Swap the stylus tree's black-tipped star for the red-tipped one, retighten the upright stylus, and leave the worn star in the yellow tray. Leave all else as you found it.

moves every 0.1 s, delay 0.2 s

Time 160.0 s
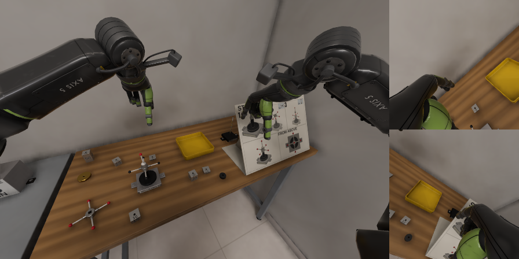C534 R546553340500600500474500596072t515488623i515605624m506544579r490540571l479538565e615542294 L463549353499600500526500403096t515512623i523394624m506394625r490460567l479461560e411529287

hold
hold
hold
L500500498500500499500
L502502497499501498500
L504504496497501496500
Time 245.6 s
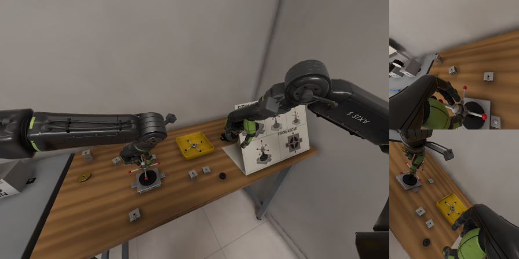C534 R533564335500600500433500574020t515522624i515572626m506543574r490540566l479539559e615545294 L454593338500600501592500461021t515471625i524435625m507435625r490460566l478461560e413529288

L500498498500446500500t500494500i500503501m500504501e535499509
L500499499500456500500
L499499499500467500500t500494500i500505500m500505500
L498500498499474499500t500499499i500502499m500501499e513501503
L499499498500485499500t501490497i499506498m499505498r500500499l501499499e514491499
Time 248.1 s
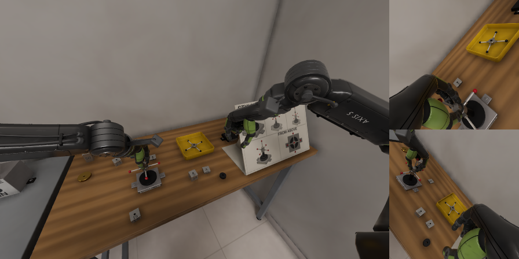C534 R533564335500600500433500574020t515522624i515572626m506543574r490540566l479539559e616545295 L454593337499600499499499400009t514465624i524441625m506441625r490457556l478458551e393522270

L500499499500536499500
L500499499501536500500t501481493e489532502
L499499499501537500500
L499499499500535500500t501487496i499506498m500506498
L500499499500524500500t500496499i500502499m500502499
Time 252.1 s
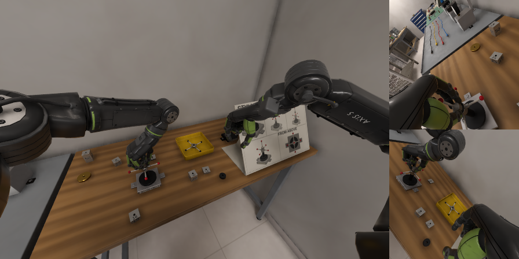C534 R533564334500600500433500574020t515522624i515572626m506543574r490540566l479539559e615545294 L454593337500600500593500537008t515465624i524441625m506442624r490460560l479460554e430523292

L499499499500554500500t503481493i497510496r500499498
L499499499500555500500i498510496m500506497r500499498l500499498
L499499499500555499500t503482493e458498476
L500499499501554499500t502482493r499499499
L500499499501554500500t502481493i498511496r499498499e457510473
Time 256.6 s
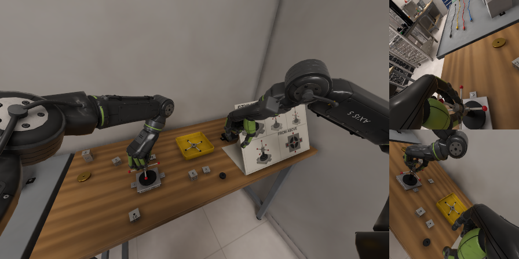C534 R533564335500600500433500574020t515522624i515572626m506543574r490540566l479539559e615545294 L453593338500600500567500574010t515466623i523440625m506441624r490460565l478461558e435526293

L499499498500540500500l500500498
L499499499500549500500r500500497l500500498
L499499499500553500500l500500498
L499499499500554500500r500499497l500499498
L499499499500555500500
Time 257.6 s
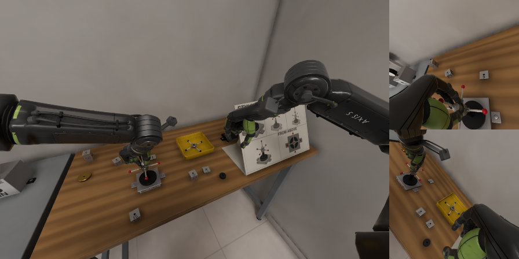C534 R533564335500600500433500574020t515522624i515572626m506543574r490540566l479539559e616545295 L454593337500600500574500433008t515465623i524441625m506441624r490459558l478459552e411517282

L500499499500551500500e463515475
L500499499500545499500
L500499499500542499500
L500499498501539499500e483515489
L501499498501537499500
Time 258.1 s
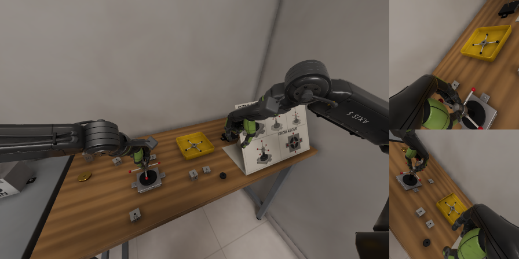C534 R533564335500600500433500574020t515522624i515572626m506543574r490540566l479539559e616545295 L454593337500600499488499401008t514465623i524441625m506441624r490458556l478458551e391523269

L501499499500536500500e488529501
L500499498500537500500
L500499498500537500500t503480492i498509497m500510496
L501499498500527500500t501492498i499504499m500504499
L501499498500514500500t500501500i500499500m500499500
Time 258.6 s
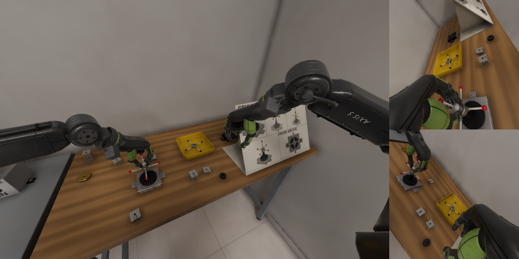C534 R533564335500600500433500574020t515522624i515572626m506543574r490540566l479539559e616545294 L454593337500600500427500432008t514465623i524441625m506441624r490458556l478458551e384536267

L501500498500505500500t500503500i500497500m500497500
L500500498t500503500i500496500m500496500
L499500498500487501500
L499499499500471501500
L500498499501464500500t501502500i500499500m500499500r500502502l500501501
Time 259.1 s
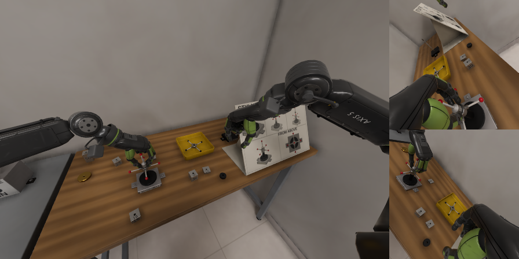C534 R533564335500600500433500574020t515522624i515572626m506543574r490540566l479539559e616545294 L454593337500600500412500453015t513469624i524439625m506438625r490458556l478458551e384542269

L500498499501464499500i500499500m500499500r500502506l501502505e506472494
L500499499500464500500i500498500m500498500l500501504
L501499499500462500500l500501503e511484506
L501499499500460500500t501501500r500500502l500500502
L500499500500458500500r500500502
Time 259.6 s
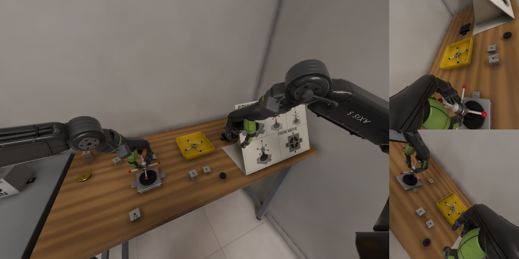C534 R533564335500600500433500574020t515522624i515572626m506543574r490540566l479539559e616545295 L454593337500600500454500411020t514471624i524436625m506436625r490460561l478460555e386529266

L500499500500453500500r500500502l501500502e530484522
L501499499500447500500r500500502
L500499499500444500500r500500502l500500502e545487529
L500499500500444500500r500500502
L499499499499444500500
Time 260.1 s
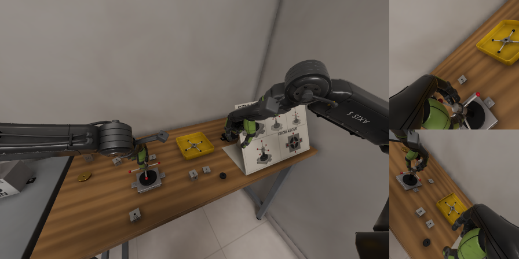C534 R533564335500600500433500574020t515522624i515572626m506543574r490540566l479539559e616545295 L454593337500600500536500407022t515472624i524435625m506435625r490460564l479460557e399522276

L500499498499444500500l500500501e543504524
L500499498499444500500
L500500498499444500500
L499500498499444500500e531512515
L499500499499447500500t500497500i500504500m500504500l501501500e531506511
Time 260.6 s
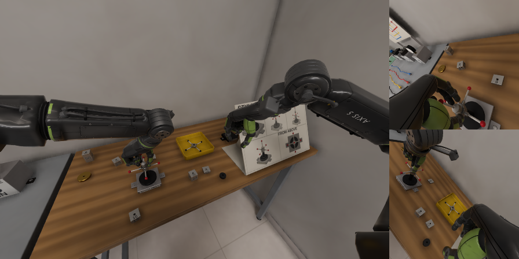C534 R533564335500600500433500574020t515522624i515572626m506543574r490540566l479539559e615545295 L454593338500600501599500484022t515472624i524435625m506435625r490460566l478460559e420522288

L500498499500458500500
L500499499500469500500t500497500m500504500
L499500498500475499500t500497500i500504500m500504500e514500502
L499499499500485499500i500504500m500504500e515492499
Lt500500501i500499500
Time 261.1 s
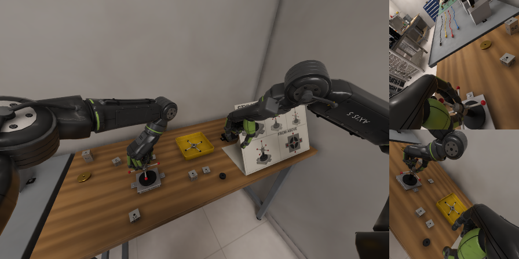C534 R533564335500600500433500574020t515522624i515572626m506543574r490540566l479539559e615545294 L454593338499600500577501564015t515469624i524438625m506438625r490460566l479461559e432528294

Lt501492498i499503499m500503498r500500499
Lt502482493i498509496m499508495r500500497l500500498
L499499499500503500500l501500497
L499499498500516500500t501486495i499508497m500507497r500500497e492503500
L499498498501531500500t501485495m500507497r500500497l501499497
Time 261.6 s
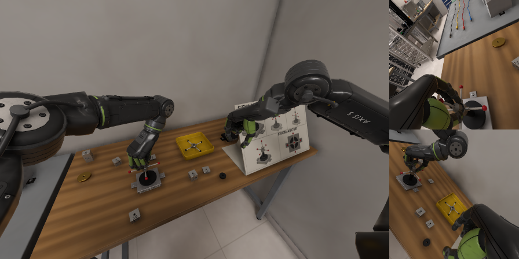C534 R533564335500600500433500574020t515522624i515572626m506543574r490540566l479539559e615545294 L454593338500600500567500574010t516466624i524440625m506441625r490460565l479461559e436526294

L499498498501544500500t500484494i498509497m500508497
L499498498500551500500t501481493i498510497m500509496r500500497l500500498
L499499498500554500500t501478491i498511496m500511495r500500497l500500498
L500499499500554500500l500500498
L500499499500554500500t501476490i497512496m499512495r499499498l500499498
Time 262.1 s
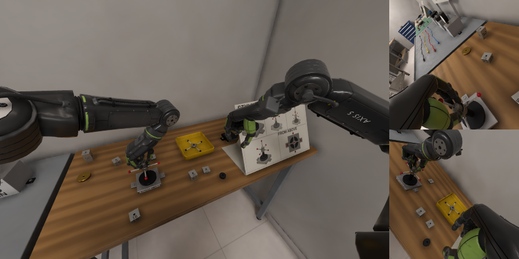C534 R533564334500600500433500574020t515522624i515572626m506543574r490540566l479539559e615545294 L454593337500600500598500521009t516465623i524441625m506441624r491460560l479460555e429521290

L500499499501555500500r499499498
L500499499501554500500
L499499498500554500500i498513495r500499499l500499499e456503475
L499499498500555500500
L499499498500554500500t501477491i499512496r500498499e458513473
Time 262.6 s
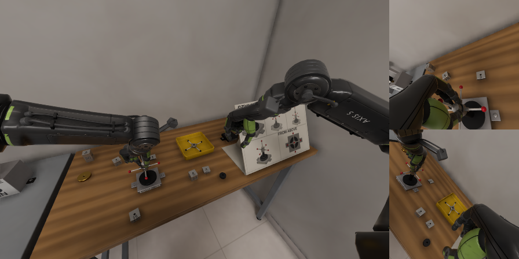C534 R533564335500600500433500574020t515522624i515572626m506543574r490540566l479539559e616545295 L454593338500600500569500427008t516465623i523441625m505442625r490459557l479460552e410517281

L499499499500549499500
L499499499500543499500t501478492i498511496l500499499
L500499499500540500500t501480492i498510496m501511495e480515487
L500499499500538500500t500481492i498509496m501510495
L500499499500537499500t500482493
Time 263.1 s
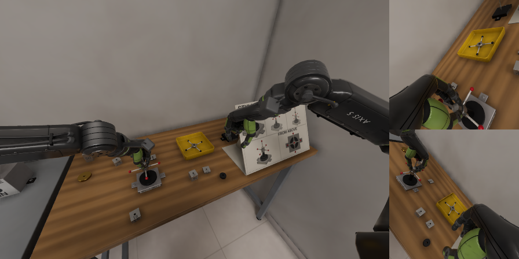C534 R533564335500600500433500574020t515522624i515572626m506543574r490540566l479539559e616545295 L454593337500600500482500402008t515465623i524442625m504442625r490457556l478459551e390524268

L500499499501536500500t500483494i498507497m500509496e489532502
L500499498501537500500t501481493i498508497
L499499498500534500500t501487496i499505498m500506497
L500499499500522500500t500497499i500502499m500502499
L500499499500510500500t500502500i500499500m500499500
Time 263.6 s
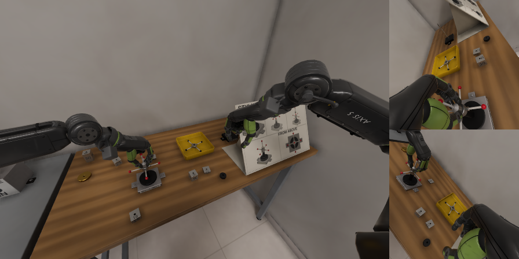C534 R533564335500600500433500574020t515522624i515572626m506543574r490540566l479539559e616545294 L454593337500600500428500431008t514466624i524442625m505442625r490457556l478458551e384537267

Lt500503500i500497500m500496500
L500499498500496500500t500504500i500496500m500495500
L500499498500481500500
L499499499500468500500r500501501l500501501
L500499499500464500500i500498500m501499500r500502504l501503503e504471493
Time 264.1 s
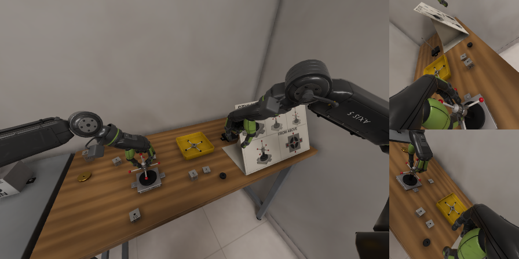C534 R533564335500600500433500574020t515522624i515572626m506543574r490540566l479539559e616545294 L454593337500600500413500451015t514469624i524439625m505438625r490457556l478458551e384541269

L500499499500464500500m501499500r500501504l500501504
L501499499500463500500i500498500m501499500r500501507l501502504e510479502
L501499499500461500500i500498501l501501505
L500499499501460500500r500501505
L500499500500456500500r500500502l500500503
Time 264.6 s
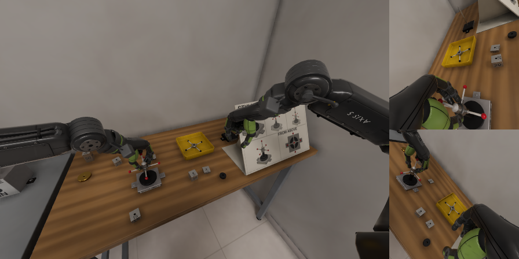C534 R533564335500600500433500574020t515522624i515572626m506543574r490540566l479539559e616545295 L454593337500600499459499409020t514471624i524436625m506435625r490459561l478460554e386529266

L500499500500450500500r500500502
L500498500500446500500l500500501e542485529
L500499499500444500500
L500499499499443501500e548494528
L500500499499444500500
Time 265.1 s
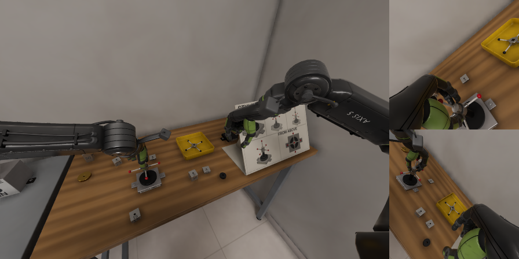C534 R533564335500600500433500574020t515522624i515572626m506543574r490540566l479539559e616545295 L454593337501600500543500410021t514471624i524435626m506435625r490460566l479461559e400522277

L500499499499444500500
L500499498499444500500e537512521
L500500498499445500500
L499500498499445500500e533508513
L499499499500450500500t501496500i500506500m500505500
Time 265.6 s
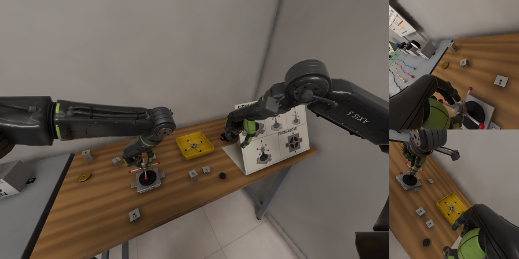C534 R533564335500600500433500574020t515522624i515572626m506543574r490540566l479539559e615545295 L454593338500600500598500482021t514471624i524435626m506435625r490460566l479461559e422523289

L500497499501462500500
L499500498500471500500i499506499m500505500e511507505
L499500499500480499500t500497501i499501500m500504500e516494500
L500499499500490499500t500501500i500501500m500501500
Lt501492498i499505499m500504498r500500499l500500499
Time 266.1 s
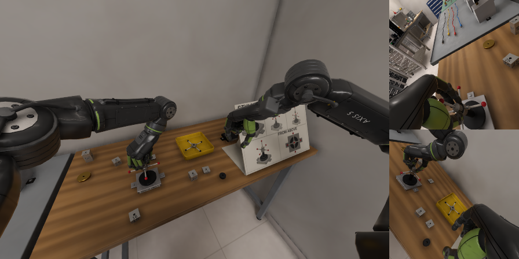C534 R533564334500600500433500574020t515522624i515572626m506543574r490540566l479539559e615545294 L454593337500600500573500568013t515468624i524440626m506439625r490460566l479461559e433528294

L499499499500500500500t502483493i498511496m499509495r500500497l501500498
Lt502482493i498511496m499509495l501500497
L499499499500508500500t502484494m499508496r500500497
L499499498500523500500t503483494i498511496m500509496r500500497l501500497e488502499
L500498499501537500500m500509497r500500497
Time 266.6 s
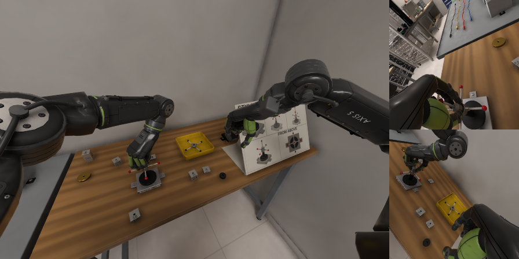C534 R533564335500600500433500574020t515522624i515572626m506543574r490540566l479539559e615545294 L454593338500600500567500574009t515465623i524441625m506441625r490460564l479461558e435526294

L500498499501547500500t502481493i498512496r500500497l500499498e487484490
L500499499500553500500t502478492i497513495m500510496r500500497l500500498
L500499499500554500500t503476490i497515494m500511494l500499498
L500499499500554500500t503477491i497514495m500511495r500499497l500499498
L500499500501555500500t502479492i497513495m499510495
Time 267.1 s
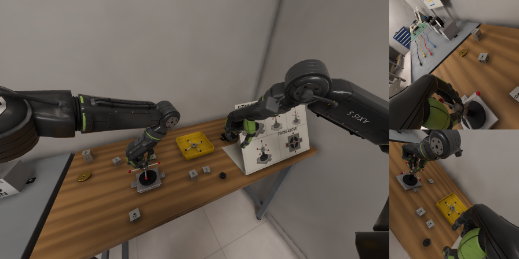C534 R533564335500600500433500574020t515522624i515572626m506543574r490540566l479539559e615545295 L454593338500600500599500513008t515465623i524441625m506442625r490460560l479461554e428521290

L500499500501555499500
L500499499500554499500t503481493i497511496m500509496r499499499l500499499e457499476
L500499499500554500500t503482493i498511496
L500499499500555500500r499499499e456511473
L501499499500553499500t503483494m500508497r500499499l500499500
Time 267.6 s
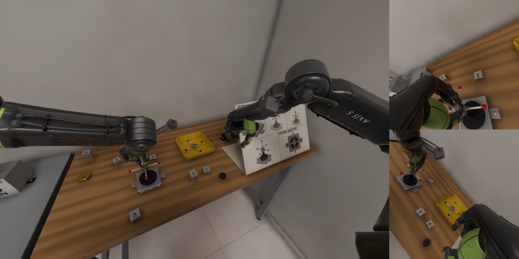C534 R533564335500600500433500574020t515522624i515572626m506543574r490540566l479539559e616545295 L454593338500600500562500422008t514465623i523442625m505442625r490459557l479459551e408517279

L501499498500547499500e468515478
L501499498501542499500i498510496
L501499498501539499500t503484494r500499500
L501499498500537500500
L501499498500536500500m500508496e488528500
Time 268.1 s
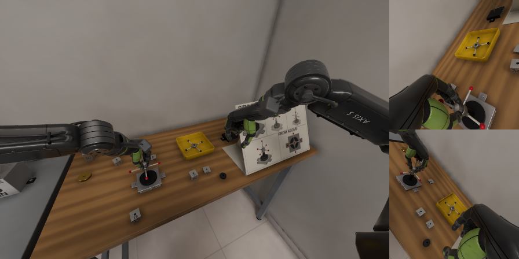C534 R533564335500600500433500574020t515522624i515572626m506543574r490540566l479539559e616545294 L454593337500600500476500403009t514466624i524442625m506442625r490458556l478458551e389524267

L500499498500536500500
L500499498500538500500t504483494i498509497
L500499498500530500500t502492498i499505499m500504499
L500499498500517499500t499500500i500500499m499500500
L501499497500507500500t499503500i500498500m500497500
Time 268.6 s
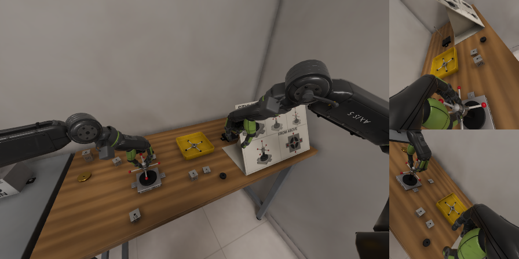C534 R533564335500600500433500574020t515522624i515572626m506543574r490540566l479539559e616545294 L454593337500600500420500440009t514466624i524442625m506442625r490457556l478458551e384538267

Lt499504500i500496500m500495500
L500499498500490501500i500496500
L499500500500474500500t500502500
L499499500500465500500t501501500i500497500m500498500r500500503l500500502
L500499499500463500500m500498500r500502506l501502505e505471494
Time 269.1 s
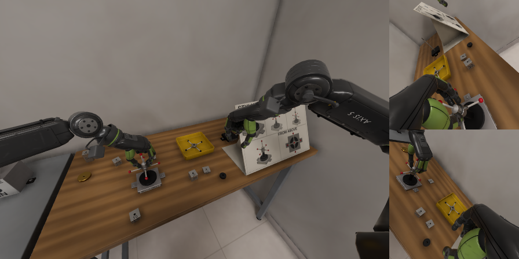C534 R533564335500600500433500574020t515522624i515572626m506543574r490540566l479539559e616545294 L454593337500600500412500452016t513470624i524439625m506438625r490457556l478458551e384540269

L500498499500464500500r500501504l501503505
L501499499500463500500r500502505l501502505e511482504
L500499499500460500500t501501501r500502504l500500503
L500499499500458500500l500500502
L500498500500454500500r500500502l500500502
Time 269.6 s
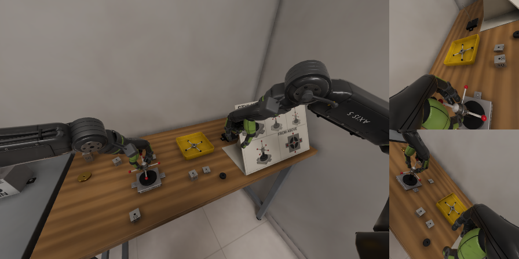C534 R533564335500600500433500574020t515522624i515572626m506543574r490540566l479539559e616545295 L454593337500600499464499407021t514471624i524435625m506435625r490459562l479461556e387528267

L501499499500448500500e537484527
L501499500500445500500
L500499500500444501500r500500501e547491529
L500500499500444501500
L500499498500444500500
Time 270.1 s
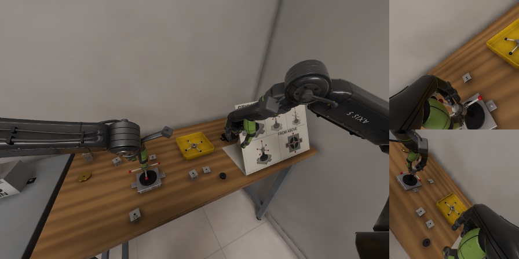C534 R533564335500600500433500574020t515522624i515572626m506543574r490540566l479539559e616545295 L454593338501600500551500414022t515472625i524435625m506435625r490460566l479461559e402521278

L500500498499444499500e538509521
L499500498499444500500
L499499498499445500500e531513516
L500499498499446499500t500495500i500503500m500504500e529509512
L500499499500454499500t500493500i500505500m500505500
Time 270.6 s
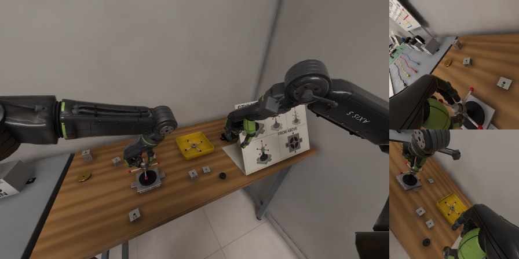C534 R533564335500600500433500574020t515522624i515572626m506543574r490540566l479539559e615545295 L454593338500600501600500501022t515472625i524435625m506435625r490460566l479461560e423523290

L499499499500466500500m500505500
L499500498499474500500t500495500m500505500e515500502
L499500499500484500500t501494498i499502499m500503499r500500499e517491499
L500498499501494500500t502485494i499505498m500505497r500500497l500500498
Lt503482492i498508497m500508495l501500497
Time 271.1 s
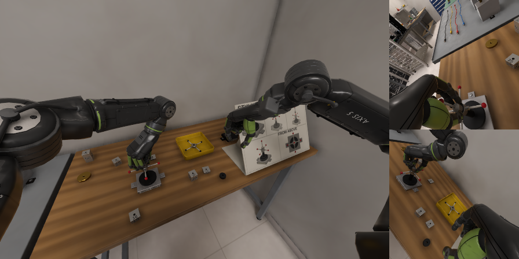C534 R533564335500600500433500574020t515522624i515572626m506543574r490540566l479539559e615545294 L454593337500600500574500567013t515467625i524439625m506439626r490460566l479461560e434527294

Lt502488496i499506498m500505497r500500497
Lt502486495i499508497m499506497r500500497l501499498
Lt502483494i499509497m499507497r500500497l500500498
Lt502482493m500508496r500500497l500500498
L499497498r500500497l500500498
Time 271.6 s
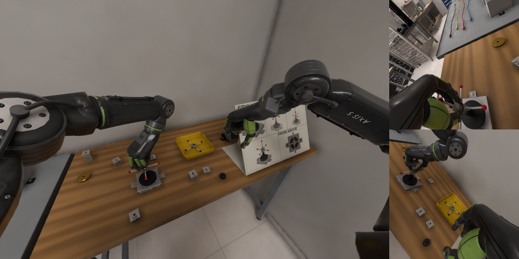C534 R533564334500600500433500574020t515522624i515572626m506543574r490540566l479539559e616545294 L454593337500600500567500574010t515465624i524439625m506441625r490460562l479460556e436526293

Li498509497l500499498
Lt502481493i498510497r500499497l500499498
Lt502478491i498511496m499509496l500499498
Lt503475490i497512496m499511495l500499498
L498497499500505500500t503474489i497512495r499499499
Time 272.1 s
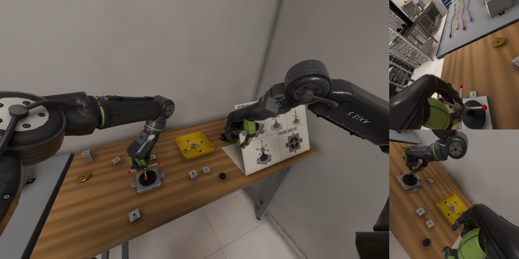C534 R533564334500600500433500574020t515522624i515572626m506543574r490540566l479539559e615545294 L454593337500600500567500574009t515465624i524440625m507441624r490460558l479459553e435526293

L499498498500520500500t503476491i498512496m499510496e492501499
L499498498500534500500t502482494i499509497m500507497r500499499
L499498498500544500500t502483494r500498499
L499498499501550500500t502482493
L499498499500552500500t502481493
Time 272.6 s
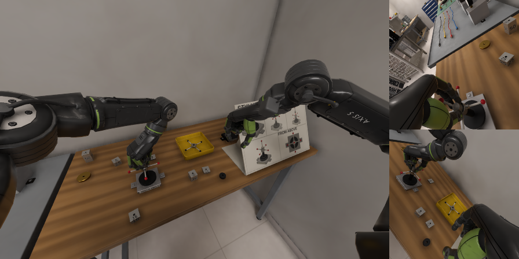C534 R533564334500600500433500574020t515522624i515572626m506543574r490540566l479539559e615545294 L454593337500600500585500553008t515464624i524440625m506442625r490458556l478458551e432525292

L499498499500552500500
L499498499500552500500
L500498499501552500500t501482493
L500498500501553499500
L500498500500550499500e459502477
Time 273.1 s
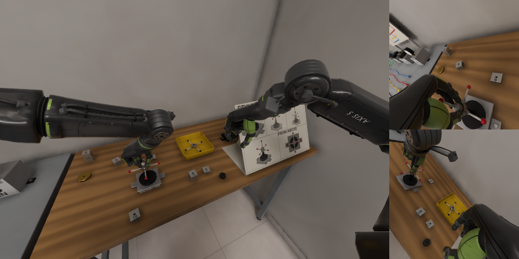C534 R533564335500600500433500574020t515522624i515572626m506543574r490540566l479539559e615545295 L454593337500600499592500460009t516465624i524440625m506441625r490457556l478458551e419517285

L500498500500544500500
L501498500501539500500
L502498500501536499500t497481493i498511496e472510481
L502497500500535499500
L503497500500535499500
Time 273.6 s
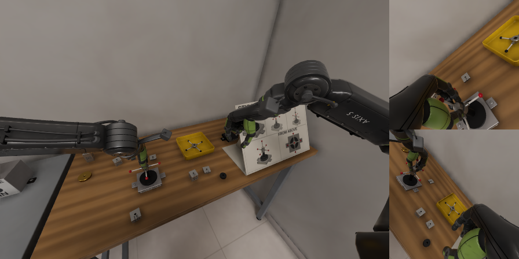C534 R533564335500600500433500574020t515522624i515572626m506543574r490540566l479539559e616545295 L454593337499600500528500404008t519464624i524439625m506443624r490457556l478458551e399520274

L503497500501530499500
L503497500501516499500t494483493m500503498e493504495
L504497499500505499500
Lt491484493m500501499
hold
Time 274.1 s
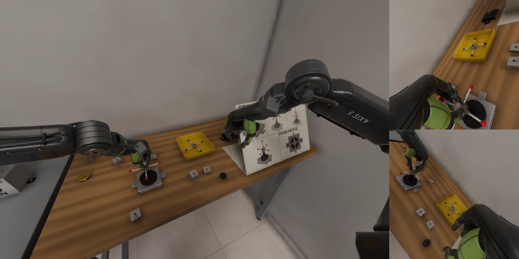C534 R533564335501600500433500574020t515522624i515572626m506543574r490540566l479539559e617545294 L454593337499600501476500403007t521464624i524438625m506445624r490457556l478458551e389524267

Lt494491497i498507498
Lt500498500i500501500m501500500
Lt501502500i500498500m500498500
Lt500503500i500496500m500496500
Lt498508500i500492500m500490501r500501501l500501501
Lt496510500i500495500m501489500r500501502l500500503
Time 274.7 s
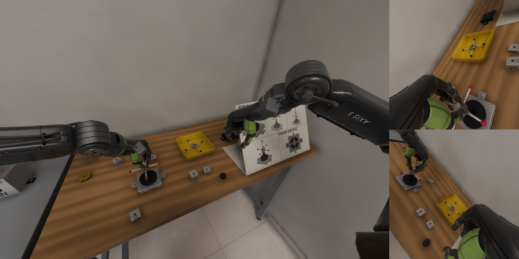C534 R533564335501600500433500574020t515522624i515572626m506543574r490540566l479539559e616545294 L454593337500600501475501403010t521465624i525437626m505443624r490457556l478458551e389524266

Lt496507500m501489500r500502506l500501504
Lt496503500i499501500m501495501r500501504l501503504
L498498500t498508500i499493500m501492501r500503504l501502505
L499494499500497500500t499517501i499483500m500485501r500502503
L500486499500494500500t499516500m500486500r500501503
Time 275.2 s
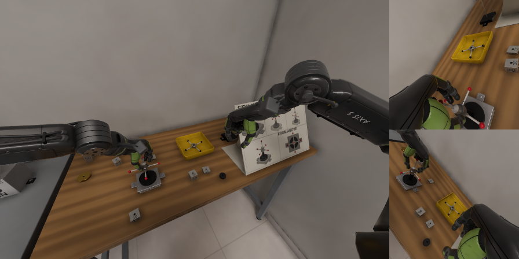C534 R533564335500600500433500574020t515522624i515572626m506543574r490540566l479539559e616545294 L454592337500600500475500403029t516475624i524431626m506429625r490459561l478461556e389524267

L500476498500492500500l500500502
L499467499500489500500r500500502
L499459499500485500500r500499502e512476494
L501454498500483500500e516472493
L502452495500483500500e516473493
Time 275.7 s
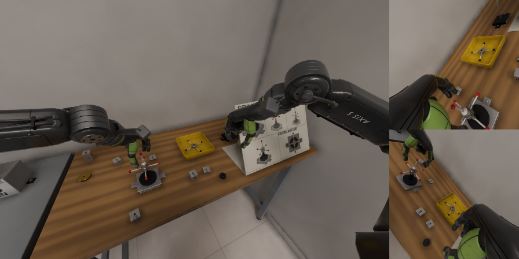C534 R533564335500600500433500574020t515522624i515572626m506543574r490540566l479539559e616545294 L454581337500600500490500400062t515491624i523415626m506415625r490461565l478461560e391519265

L502455492499484500500e516475492
L504461487499485500500e515477491
L506471484500488500500e513481491
L506483484500491500500
L503493487500494500500
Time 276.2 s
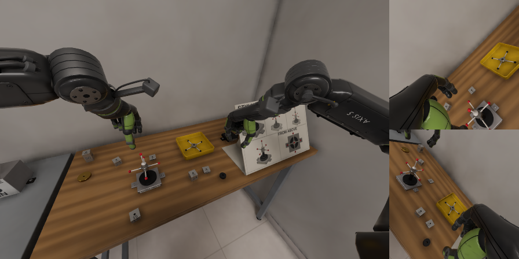C534 R533564335500600500433500574020t515522624i515572626m506543574r490540566l479539559e616545295 L455558333500600500520500402062t515492624i523414626m506415625r490460566l478461560e399505261

L501498493
hold
hold
hold
hold
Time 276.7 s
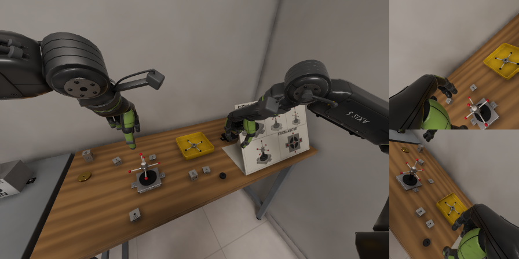C534 R533564335500600500433500574020t515522624i515572626m506543574r490540566l479539559e616545295 L457555329500600500527500404062t515492624i523414626m506415625r490460566l478461560e401501259

hold
L500500498
hold
hold
hold
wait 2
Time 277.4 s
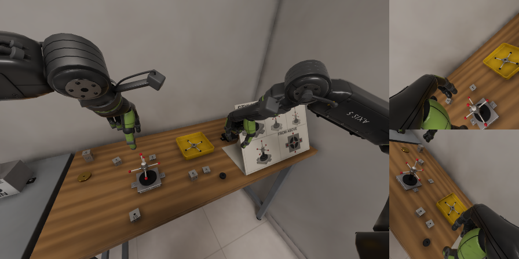C534 R533564335500600500433500574020t515522624i515572626m506543574r490540566l479539559e616545295 L457556329500600500527500404062t515492624i523414626m506415625r490460566l478461560e401501259

hold
hold
hold
hold
hold
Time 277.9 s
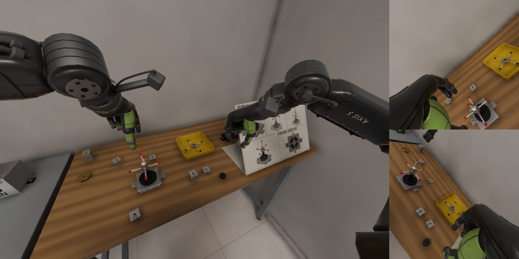C534 R533564335500600500433500574020t515522624i515572626m506543574r490540566l479539559e616545295 L457556329500600500527500404062t515492624i523414626m506415625r490460566l478461560e401501259

done
